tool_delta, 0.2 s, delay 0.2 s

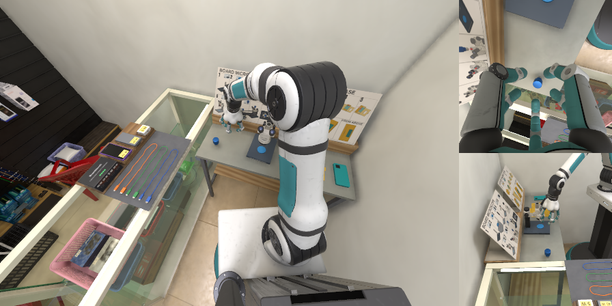R 20 616 614, 0 98 21, -87 11 -48, 57, tips 0 -36 147, 34 -11 147, 21 29 146, -21 30 147, -35 -11 147. Base. Camera 847, 0 82 57, 100 0 0

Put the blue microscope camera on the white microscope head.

R448559561490514486501t500501500i500500500m501501500r500500500l500500500
